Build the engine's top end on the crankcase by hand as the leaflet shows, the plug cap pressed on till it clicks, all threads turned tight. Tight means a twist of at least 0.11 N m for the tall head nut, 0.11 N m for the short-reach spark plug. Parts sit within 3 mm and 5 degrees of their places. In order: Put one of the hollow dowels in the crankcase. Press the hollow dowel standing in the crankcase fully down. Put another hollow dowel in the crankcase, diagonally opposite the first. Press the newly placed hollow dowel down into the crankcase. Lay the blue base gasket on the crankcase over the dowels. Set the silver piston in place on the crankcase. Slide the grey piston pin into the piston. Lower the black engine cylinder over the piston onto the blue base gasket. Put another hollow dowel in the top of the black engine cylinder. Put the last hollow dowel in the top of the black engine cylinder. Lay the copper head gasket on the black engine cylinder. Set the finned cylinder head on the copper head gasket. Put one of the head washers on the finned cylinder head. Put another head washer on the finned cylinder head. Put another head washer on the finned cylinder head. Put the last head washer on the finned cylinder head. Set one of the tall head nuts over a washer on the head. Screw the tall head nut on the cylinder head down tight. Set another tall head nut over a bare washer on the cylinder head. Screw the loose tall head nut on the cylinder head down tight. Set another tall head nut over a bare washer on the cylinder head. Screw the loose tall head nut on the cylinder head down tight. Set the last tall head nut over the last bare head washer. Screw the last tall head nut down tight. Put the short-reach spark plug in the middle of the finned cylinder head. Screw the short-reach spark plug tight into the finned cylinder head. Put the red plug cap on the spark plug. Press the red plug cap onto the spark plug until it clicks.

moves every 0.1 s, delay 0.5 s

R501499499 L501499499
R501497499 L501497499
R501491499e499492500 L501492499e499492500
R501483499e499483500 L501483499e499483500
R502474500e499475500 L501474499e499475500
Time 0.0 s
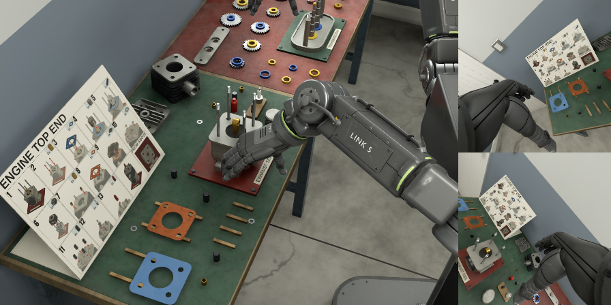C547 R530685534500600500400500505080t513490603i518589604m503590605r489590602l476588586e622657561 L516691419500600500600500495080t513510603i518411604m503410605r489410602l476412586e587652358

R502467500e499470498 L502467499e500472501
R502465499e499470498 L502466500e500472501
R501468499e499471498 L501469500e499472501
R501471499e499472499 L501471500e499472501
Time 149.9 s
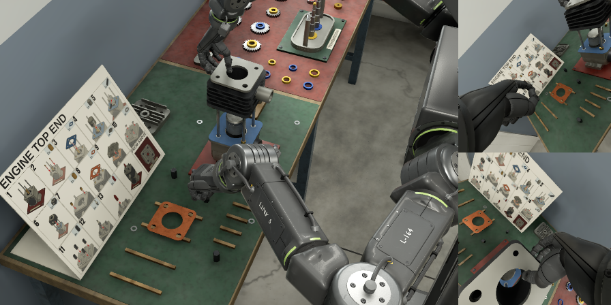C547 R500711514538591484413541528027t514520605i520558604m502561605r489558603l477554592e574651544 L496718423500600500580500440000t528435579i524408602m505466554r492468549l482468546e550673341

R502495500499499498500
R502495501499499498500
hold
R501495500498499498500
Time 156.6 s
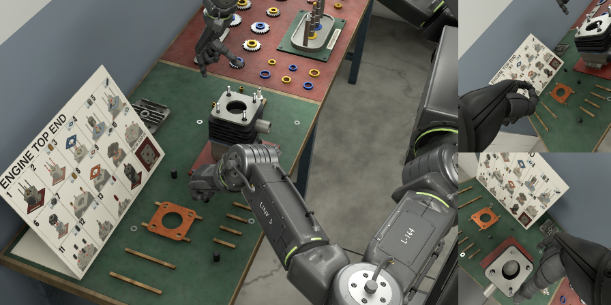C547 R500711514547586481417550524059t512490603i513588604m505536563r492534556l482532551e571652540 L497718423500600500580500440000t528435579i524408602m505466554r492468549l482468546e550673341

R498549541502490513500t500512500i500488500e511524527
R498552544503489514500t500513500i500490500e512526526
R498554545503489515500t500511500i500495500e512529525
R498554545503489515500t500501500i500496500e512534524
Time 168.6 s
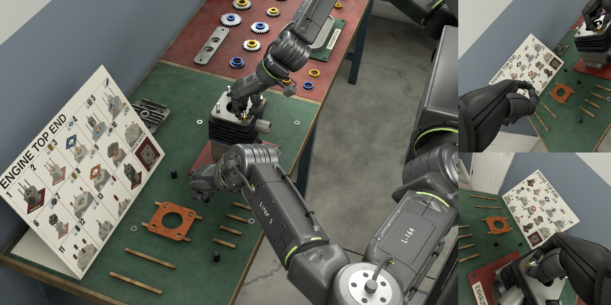C547 R514734499500600501400500495002t513529604i513549606m505538554r492535548l482534544e580658555 L497718423500600500580500440000t528435579i524408602m505466554r492468549l482468546e550673341

Rm500501503
Rt500496500m500499505r500499505l500499504
Rm500500503
Rr500499504l500500503
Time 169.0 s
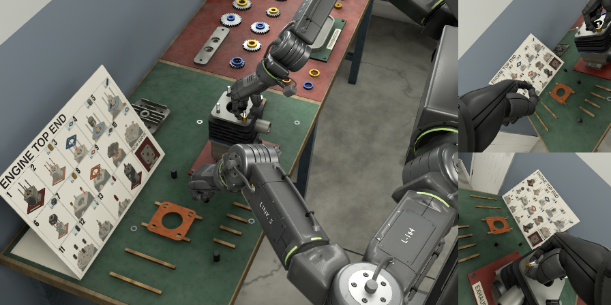C547 R514733499500600501400500495005t512527605i513551606m505538554r492535548l482534544e580658555 L497718423500600500580500440000t528435579i524408602m505466554r492468549l482468546e550673341

Rm500500502l501500502
R501500501
Rl500499501
R501498501m500500501
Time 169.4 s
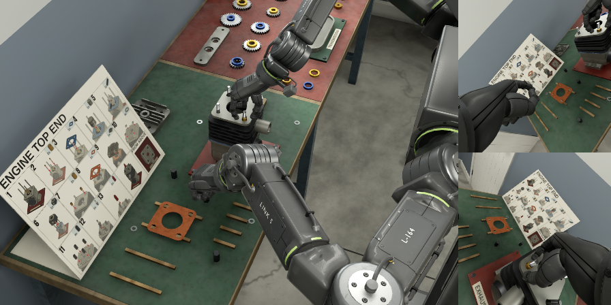C547 R514733499500600501400500495016t512520605i512559606m506538558r492535551l482534546e580658555 L497718423500600500580500440000t528435579i524408602m505466554r492468549l482468546e550673341

R501495501m500500501l500500501
R501494500
R502495500m500500501
hold
hold
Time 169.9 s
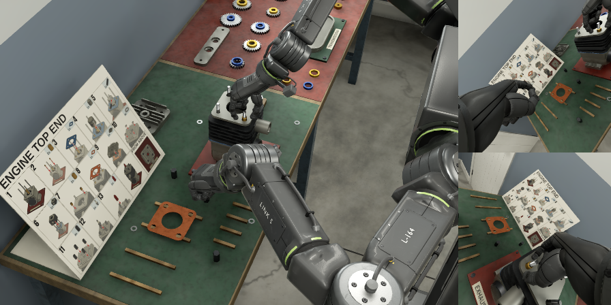C547 R513734499500600501400500495016t512520605i512559606m506537561r492534555l482533549e580658555 L497718423500600500580500440000t528435579i524408602m505466554r492468549l482468546e550673341

hold
hold
hold
hold
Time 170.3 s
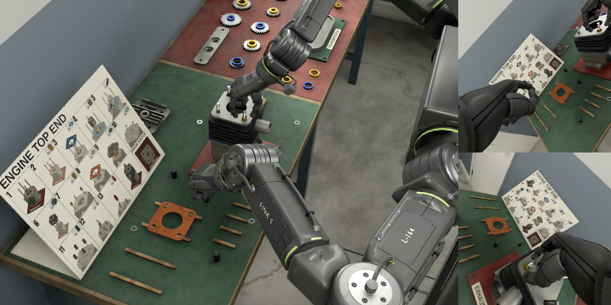C547 R513732499500600501400500495016t512520605i512559606m506537562r492534555l482533550e580657555 L497718423500600500580500440000t528435579i524408602m505466554r492468549l482468546e550673341

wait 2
R501488501
R501477505
R501471521e519484510
R502472539e529487518
R502476555499499500500e537491524
R502483564
R502496566500498500500
R501511565500498500500
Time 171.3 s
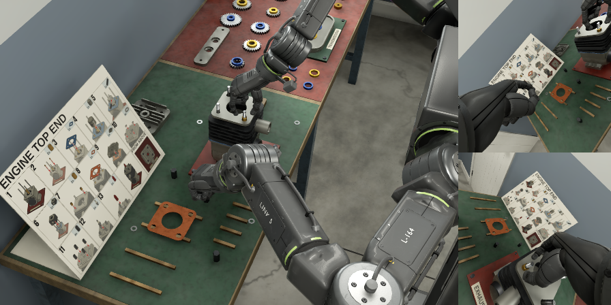C547 R513729499500600501400500495016t512520605i512559606m506537562r492534555l482533550e581656555 L497718423500600500580500440000t528435579i524408602m505466554r492468549l482468546e550673341

R501526561e522532523
R502538557500499500500e518535520
R502544555501499500500
R502546553501498501500e511537513
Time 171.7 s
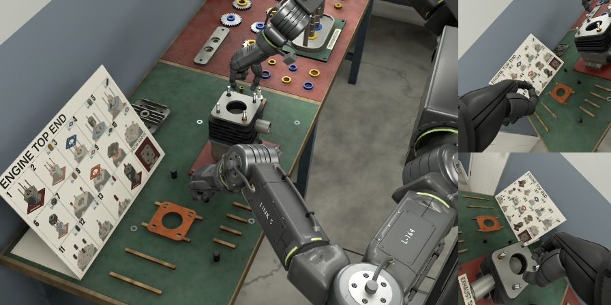C547 R513721514500600500400500494016t512520605i512559606m506537562r492534555l482533550e592652562 L497718423500600500580500440000t528435579i524408602m505466554r492468549l482468546e550673341

R502547552
R502547552
R502547552500499500500
R502547552500499500500
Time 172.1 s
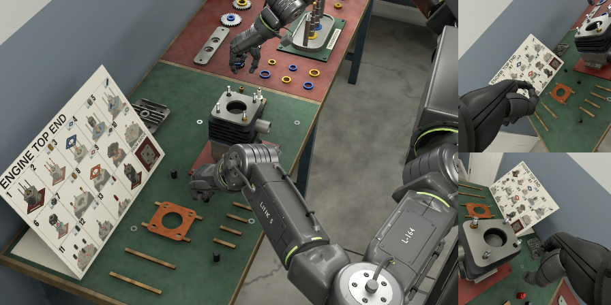C547 R513727534500600499400500492016t512520605i512559606m506537562r492534555l482533550e600661570 L497718423500600500580500440000t528435579i524408602m505466554r492468549l482468546e550673341

R502546552
R502546551501498501500
R502545549
R502543544
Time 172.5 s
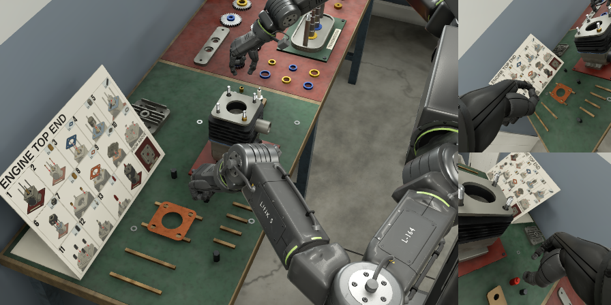C547 R513743551500600500401500490016t512520605i512559606m506537562r492534555l482533550e604672574 L497718423500600500580500440000t528435579i524408602m505466554r492468549l482468546e550673341

R501538532
R501530519
R501519507
R501509502500500500500
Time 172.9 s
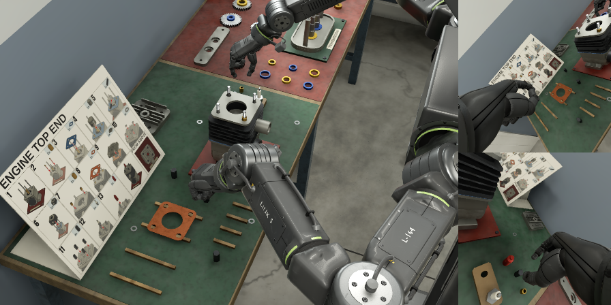C547 R513758569500600499401500488016t512520605i512559606m506537562r492534555l482533550e603682574 L497718423500600500580500440000t528435579i524408602m505466554r492468549l482468546e550673341

hold
hold
hold
hold
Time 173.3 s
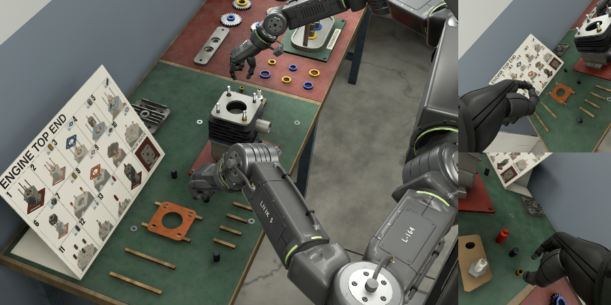C547 R513771581500600500401500487016t512520605i512559606m506537562r492534555l482533550e601694572 L497718423500600500580500440000t528435579i524408602m505466554r492468549l482468546e550673341

hold
hold
R500498498
hold
hold
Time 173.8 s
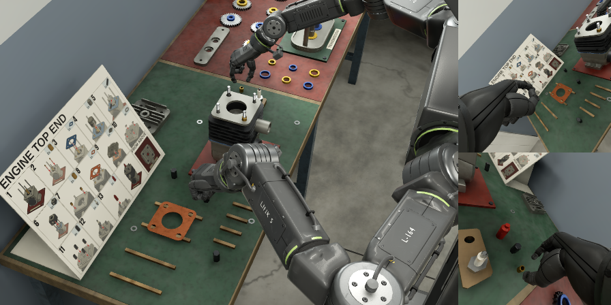C547 R513774581500600499401500487016t512520605i512559606m506537562r492534555l482533550e601697571 L497718423500600500580500440000t528435579i524408602m505466554r492468549l482468546e550673341

hold
hold
hold
hold
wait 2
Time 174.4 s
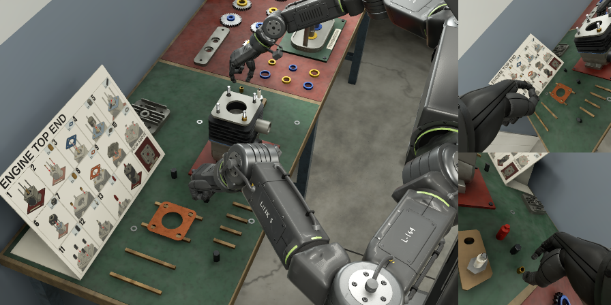C547 R513774581500600499401500487016t512520605i512559606m506537562r492534555l482533550e601696571 L497718423500600500580500440000t528435579i524408602m505466554r492468549l482468546e550673341

hold
R502509499
R502517499501499500500
R502522499
R502521500
R501514500
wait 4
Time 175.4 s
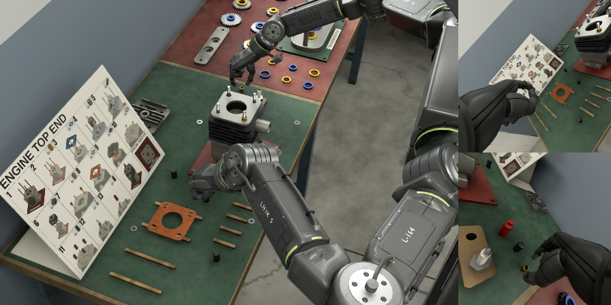C547 R513778581500600500401500486016t512520605i512559606m506537562r492534555l482533550e600699570 L497718423500600500580500440000t528435579i524408602m505466554r492468549l482468546e550673341

Rt501506500i501492500
hold
Rt500505500i501492499
Rt500505500i501492499
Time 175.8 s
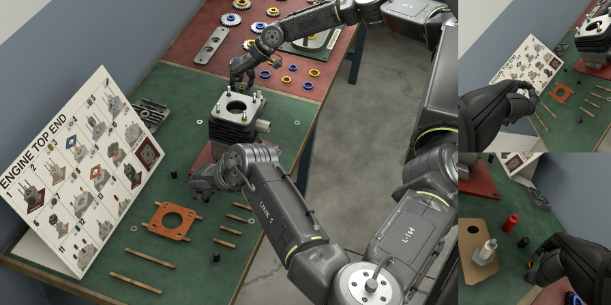C547 R513782581500600500401500486016t512520605i512559606m506537562r492534555l482533550e599702569 L497718423500600500580500440000t528435579i524408602m505466554r492468549l482468546e550673341

Rt500504500
Rt500505500i500495500
Rt500504499i500497499l500500499
Rt500508497i501493497m500500497r500500498l500500498
Rt501508497
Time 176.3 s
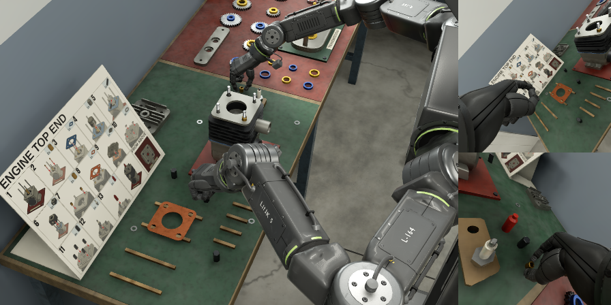C547 R513782581500600500401500486006t513525605i513552606m506537562r492534555l482533550e599702569 L497718423500600500580500440000t528435579i524408602m505466554r492468549l482468546e550673341

Rt501510497i502490497r500500497l501500498
Rm500500497l501500498
Rr500500498
Rm500500497r500500498l500500498
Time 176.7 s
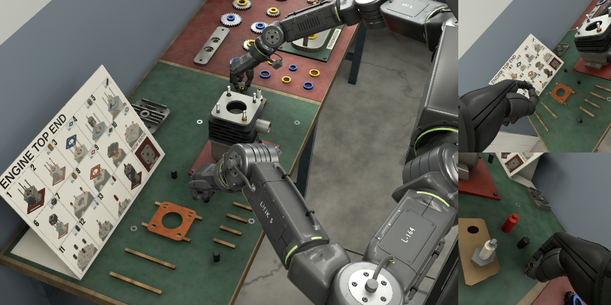C547 R513782581500600500401500486003t513527605i513548606m506537562r492534555l482533550e599702569 L497718423500600500580500440000t528435579i524408602m505466554r492468549l482468546e550673341

hold
R501498499m500500498r499501498l500500498
R501490499e501491502
R501479497e502482506
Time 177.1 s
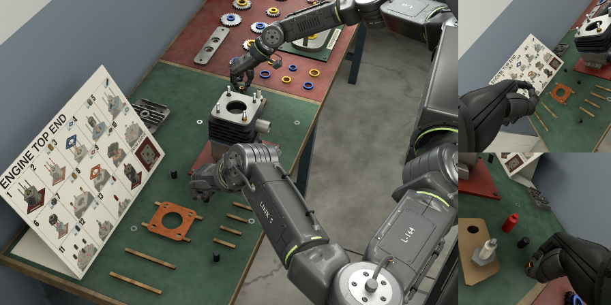C547 R513782581500600500401500486002t512528604i514548606m506537559r492534552l482533548e599702569 L497718423500600500580500440000t528435579i524408602m505466554r492468549l482468546e550673341

R499469489
R497463477500501500500
R495458464t502509498m500500499r500501499l500501499
R494454454499502500500
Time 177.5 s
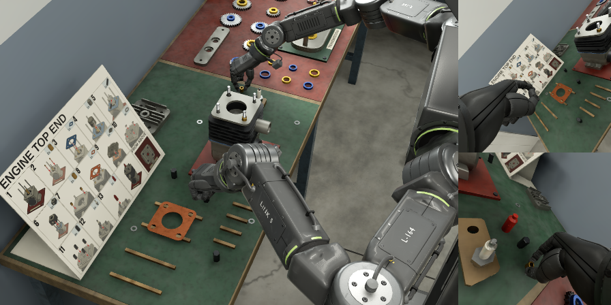C547 R513782581500600500401500486002t512528604i514548606m506537556r492534550l482533545e599702569 L497718423500600500580500440000t528435579i524408602m505466554r492468549l482468546e550673341

R494452448499502500500
R493450446499502500500
R493450445499502500500
R493449445499503500500
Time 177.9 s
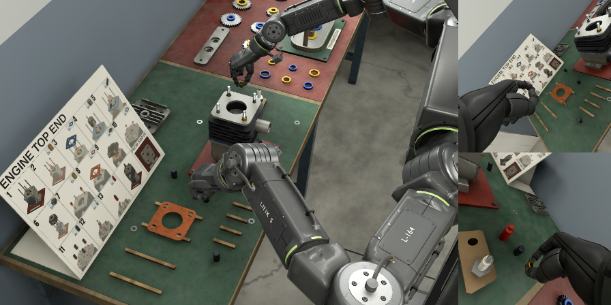C547 R513774578500600501401500486002t512528604i514548606m506537555r491534549l482533545e600694571 L497718423500600500580500440000t528435579i524408602m505466554r492468549l482468546e550673341

R493450445
R492450445500503500500
R492450445
R492450446499502500500
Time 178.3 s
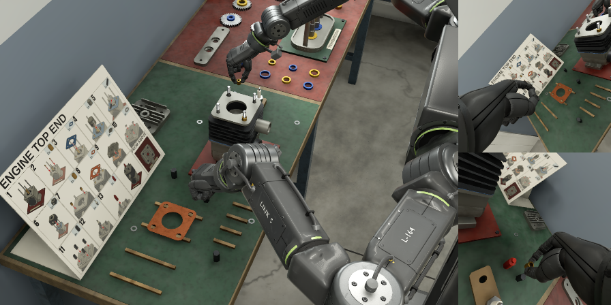C547 R510759563500600500401500489002t513528605i514547606m506537554r491535548l482534544e599680572 L497718423500600500580500440000t528435579i524408602m505466554r492468549l482468546e550673341

R493452448499502500500
R494456451499502500500e481476482
R496472462e483482484
R498490474
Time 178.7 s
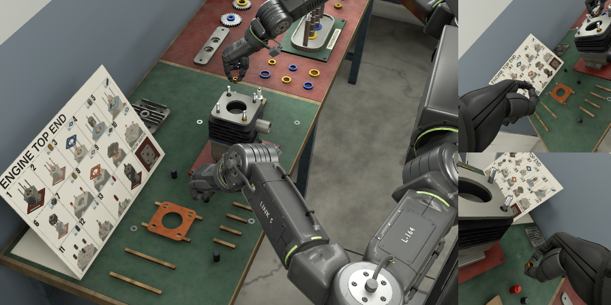C547 R508742545500600500400500491002t513528605i514547606m506537554r491535548l482534544e597671570 L497718423500600500580500440000t528435579i524408602m505466554r492468549l482468546e550673341

R499500487
R500502495
R501501499
hold
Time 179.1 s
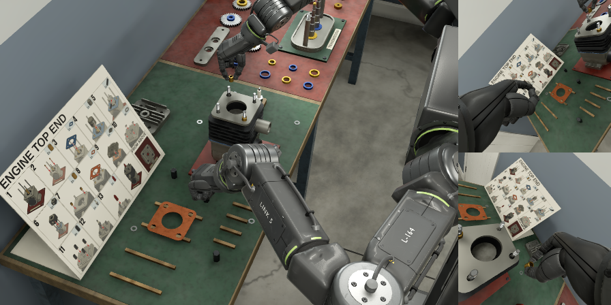C547 R505727527500600500400500494002t513528605i514547606m506537554r491535548l482534544e592663566 L497718423500600500580500440000t528435579i524408602m505466554r492468549l482468546e550673341

hold
hold
hold
hold
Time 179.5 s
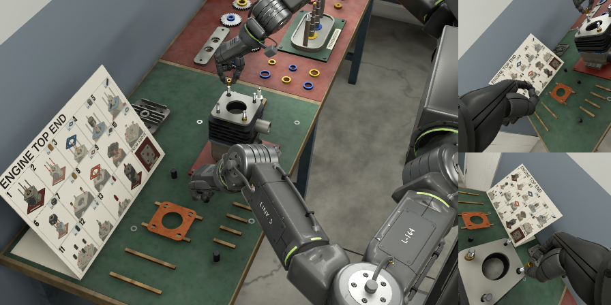C547 R504724521500600499400500495002t513528605i514547606m506537554r491535548l482534544e588661563 L497718423500600500580500440000t528435579i524408602m505466554r492468549l482468546e550673341

R502500502
hold
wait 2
R501500501500501500500
hold
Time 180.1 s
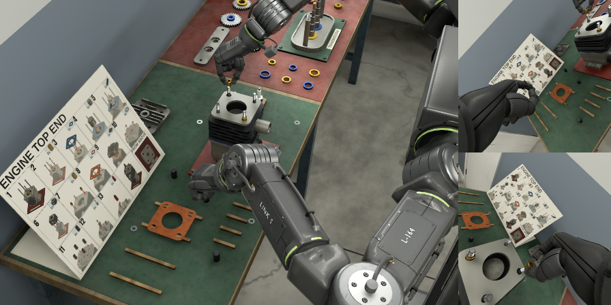C547 R504725521500600499400500494002t513528605i514547606m506537554r491535548l482534544e588661563 L497718423500600500580500440000t528435579i524408602m505466554r492468549l482468546e550673341

hold
hold
hold
hold
hold
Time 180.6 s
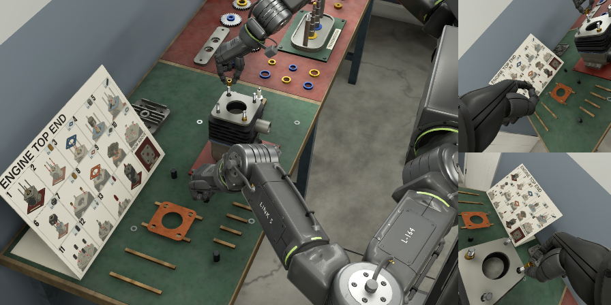C547 R504725521500600499400500495002t513528605i514547606m506537554r491535548l482534544e589661563 L497718423500600500580500440000t528435579i524408602m505466554r492468549l482468546e550673341

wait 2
R502500500500500501500
hold
R501501500500500502500
R501502500
R501504500t503509497
R501506500
R501505500
R501503500
